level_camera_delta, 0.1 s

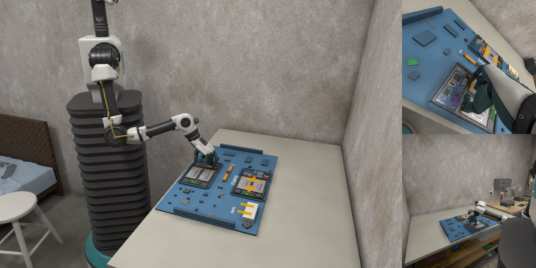R 19 648 1123, -8 100 2, 94 8 -32, 24, tips 17 24 107, 15 81 112, 7 44 75, -10 40 66, -21 39 60. Base. Camera 682, 0 40 91, 100 0 0

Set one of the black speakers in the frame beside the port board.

R491499479500481500494t500500500i502489496m500500500r500500500l500500500
